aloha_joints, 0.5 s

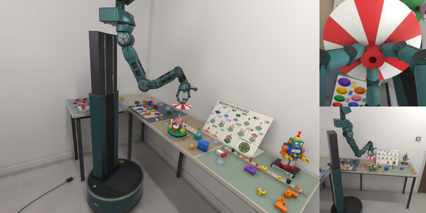R joints -17 21 104 20 -89 154, 502 168 1051, 1 1 -100, -66 -75 -1, 25, tips 0 -21 151, 18 10 151, -17 10 151. Torso joints 830. Base. Camera 784 -993 1391, -36 88 -32, 91 40 9
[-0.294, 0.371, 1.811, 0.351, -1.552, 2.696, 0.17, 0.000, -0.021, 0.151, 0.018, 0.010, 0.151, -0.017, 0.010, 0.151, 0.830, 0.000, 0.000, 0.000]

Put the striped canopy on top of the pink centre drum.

[-0.119, 0.323, 1.816, 0.356, -1.520, 2.672, 0.07, 0.000, -0.001, 0.141, -0.004, -0.007, 0.136, 0.005, -0.005, 0.137, 0.830, 0.000, 0.000, 0.000]
